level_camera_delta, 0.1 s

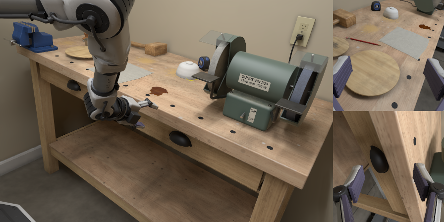R -20 433 785, 58 47 67, 48 -86 18, 68. L -526 228 1367, 97 19 -17, -15 -11 -98, 96. Camera 1313, 5 46 89, 99 -10 0

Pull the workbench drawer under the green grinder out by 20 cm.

R528538493502494481495 L500500500500500500500
